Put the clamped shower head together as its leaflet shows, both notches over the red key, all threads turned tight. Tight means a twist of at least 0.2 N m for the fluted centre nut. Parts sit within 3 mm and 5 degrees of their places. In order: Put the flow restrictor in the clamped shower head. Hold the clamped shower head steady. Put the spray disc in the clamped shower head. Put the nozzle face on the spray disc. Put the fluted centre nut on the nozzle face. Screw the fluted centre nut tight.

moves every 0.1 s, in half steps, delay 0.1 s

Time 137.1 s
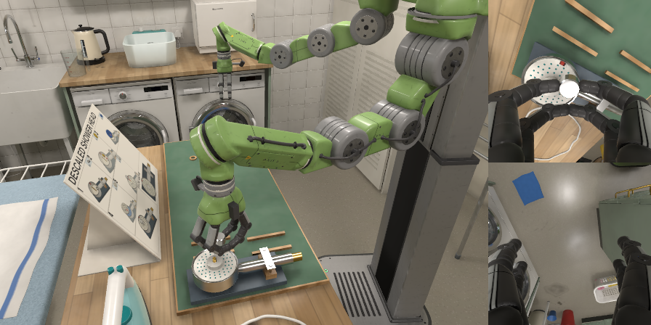C532 R475642640500600500502500400126t518426647i518574647m482574647r482426647e538591596 L483637387501600500574499568020t518517631i518481631m482494631r482505631e549594422

L495496476500488502500e489488487
L500498492500494502500e495496495
L502500499
hold
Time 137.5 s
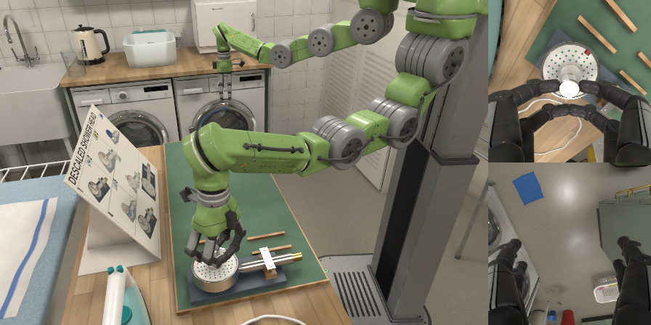C532 R475642640500600500502500400126t518426647i518574647m482574647r482426647e538591596 L481636380500600500565500576020t518517631i518481631m482494631r482505631e546592418

L502498500
L502500500
L501504502
L501508502
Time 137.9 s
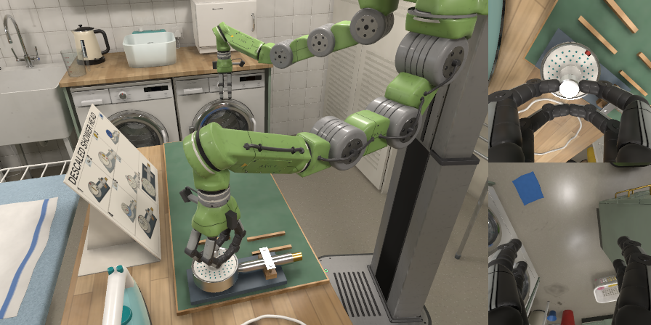C532 R475642640500600500502500400126t518426647i518574647m482574647r482426647e538590596 L481637380500600500565500576020t518517631i518481631m482494631r482505631e547592418

L502510500
L502510500
L504510501
L504510501
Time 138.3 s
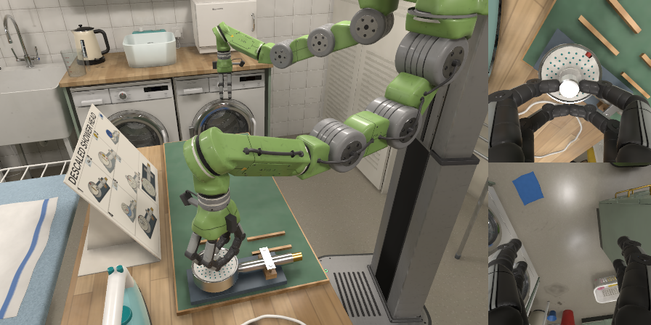C532 R475642640500600500502500400126t518426647i518574647m482574647r482426647e538590596 L481639381500600499565500576020t518517631i518481631m482494631r482505631e547594419

L502508499
L502508499
L502508499
L504510501
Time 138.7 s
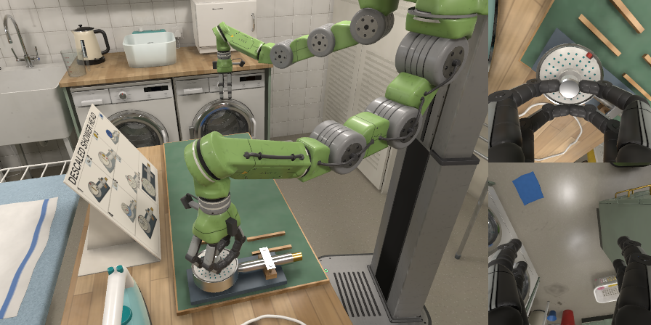C532 R475642640500600500502500400126t518426647i518574647m482574647r482426647e538590596 L481641381500600500565500576020t518517631i518481630m482494631r482505631e547595419

L502504500
L502500499
hold
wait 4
L500500498500524500500t500489494i500517492m500515490r500485490
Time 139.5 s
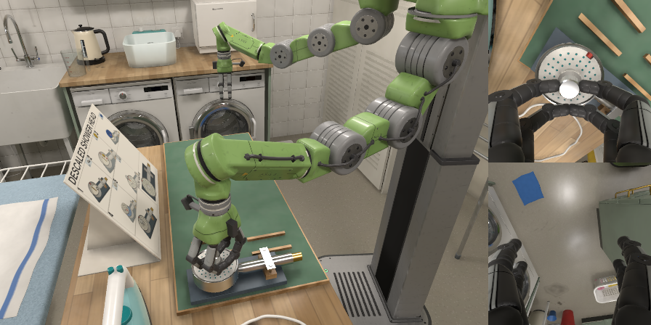C532 R475642640500600500502500400126t518426647i518574647m482574647r482426647e538590596 L481642381500600500565500576020t518517631i518481630m482494631r482505631e547596419

L497500495500550500500t500484491i500523487m500521484r500479484
L493500494500576500500t500484490i500524486m500522483r500478483
L489500493500598500500t500483489i500525485m500523482r500477482
L489502495500608500500
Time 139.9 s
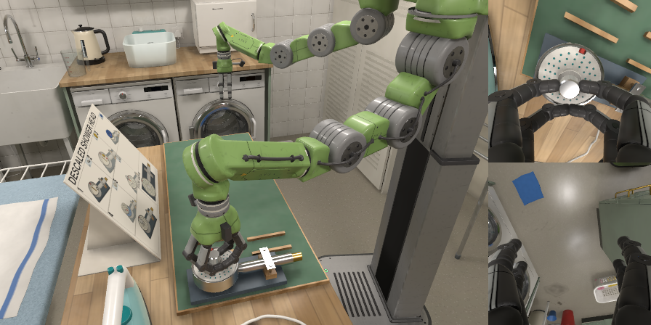C532 R475642640500600500502500400126t518426647i518574647m482574647r482426647e538590596 L480642380500600500587500549020t518517631i518481630m482494631r482505631e546594418

L488502499500610500500
L487500501500608500500
Re496496499 L488500506500608502500e489470502
L490500508500608502500
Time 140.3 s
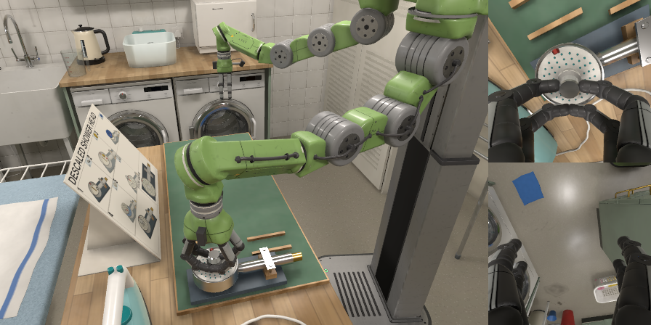C532 R475642640500600500502500400126t518426647i518574647m482574647r482426647e538590596 L477642379500600500595500469019t519517631i518481630m482494631r482505631e544588417

L491502510500610500500
L493502513500610500500e493492504
L497500514500608500500e496504507
L499500514500608500500e498506508
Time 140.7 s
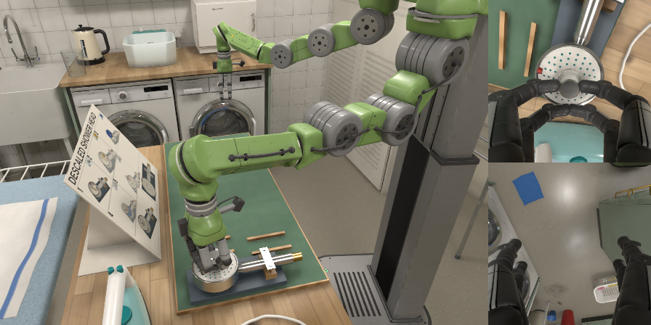C532 R475642640500600500502500400126t518426647i518574647m482574647r482426647e538591596 L475642381500600501540501408019t519517631i518481630m482494631r482505631e543584418

L503502515500608500500e502506509
L505502514500608502500e502506509
L507502512500610500500e504508509
L512502511500610500500e503510507
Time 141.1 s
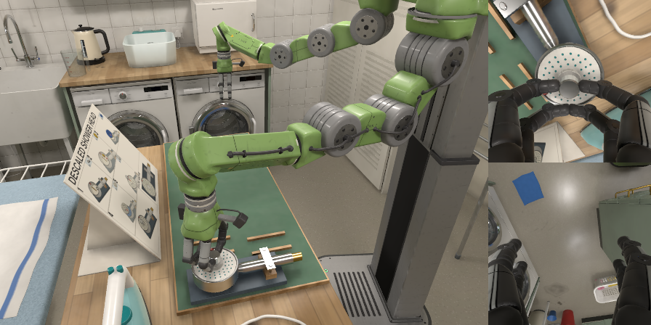C532 R475642640500600500502500400126t518426647i518574647m482574647r482426647e538590596 L475642384500600500460500408020t519517631i518481630m482494631r482505631e543585420

L512502509500608500500e504510507
Re498496501 L515502508500608500500e509504506
L516500504502610500500e509504504
L516500500502610500500e508506502
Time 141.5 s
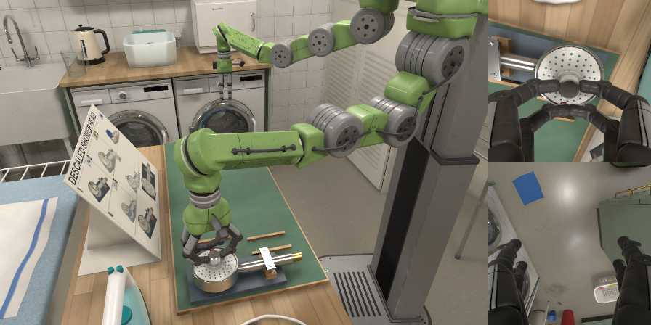C532 R475642640500600500502500400126t518426647i518574647m482574647r482426647e538590596 L477642387500600499405500468020t519517631i518481630m482494631r482505631e545587422

L517502498500610500500e508506502
L515502495500608500500e508500500
Re498496500 L514502491500608500500e507500497
L513502489500610500500e501500496
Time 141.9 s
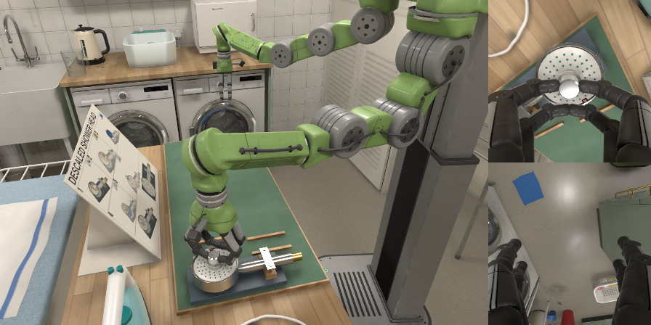C532 R475642640500600500502500400126t518426647i518574647m482574647r482426647e538590596 L480642387500600499413501549019t519517631i518481630m482494631r482505631e548587423

Re498500500 L511502488500606498500t500487492i500520490m500518487r500482487e501496494
L507502489502586499500t500495498i500507498m500507497r500493497e499494494
L504502491502562500500t500501500i500500501m500500501r500500501e499492496
L503502495500534500500t500502500i500499500m500499500r500501500
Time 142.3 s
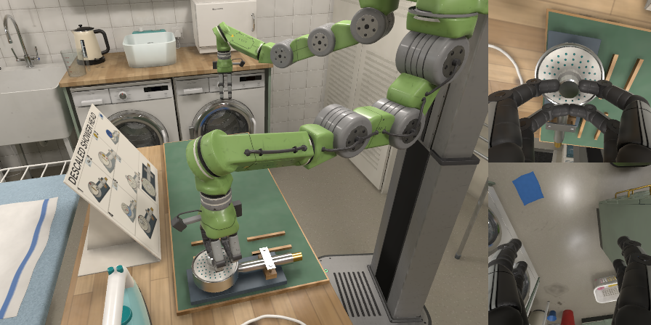C532 R476642640500600500502500400126t518426647i518574647m482574647r482426647e538590596 L482642384500600500470501596020t519517631i518481631m482494631r482505631e549587422

Lt500502500i500499499m500498499r500502499
Lt500502500i500498499m500498499r500502499
Lt500505500i500495499m500493499r500507499
Lt500507500i500490500m500485500r500515500
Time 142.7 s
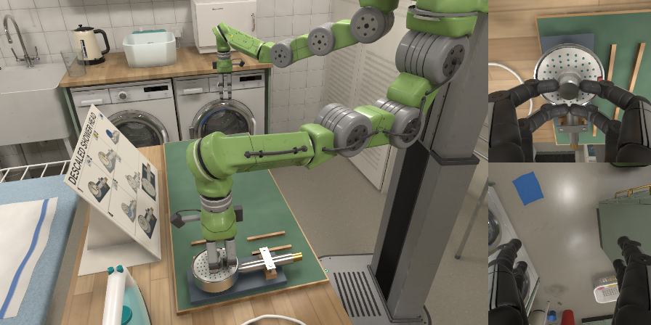C532 R475642640500600500502500400126t518426647i518574647m482574647r482426647e538590596 L482643384500600500485501599024t519519631i518479631m482492631r482508631e549586422

Lt500503500i500494500m500487500
L504496499t500499500i500498500r500509500
Li500503500
Li500504500
